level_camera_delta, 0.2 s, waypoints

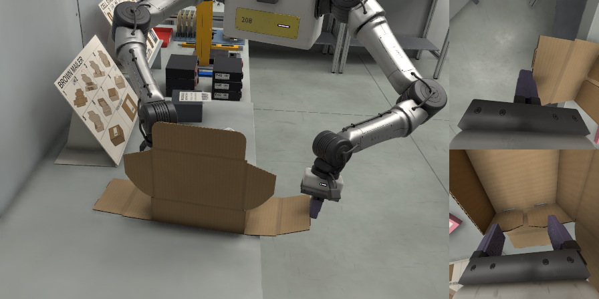R -134 675 928, 0 100 -1, -17 -1 -99, 80. L 263 719 860, -15 96 -23, -97 -11 20, 0. Base. Camera 762, 3 53 85, 100 -5 0

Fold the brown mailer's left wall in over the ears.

R501508503501500500501 L495487502502493512501 B500500500
